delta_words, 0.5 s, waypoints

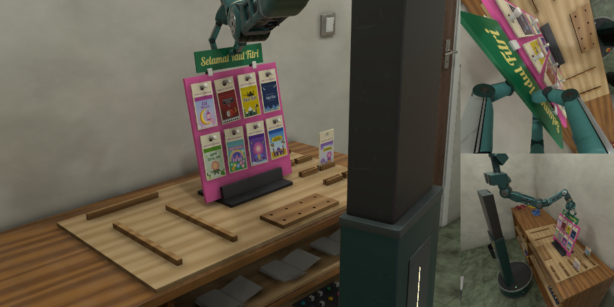R -4 247 1731, -4 100 3, -32 2 -95, 33, tips 0 -37 153, -1 -1 138, -31 18 153. Base. Camera 676, -1 30 95, 100 4 0

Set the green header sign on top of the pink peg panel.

R left 1 down 6 away 1 tipnear 3 tipright 3 open 5t500502499i489494490m503498499
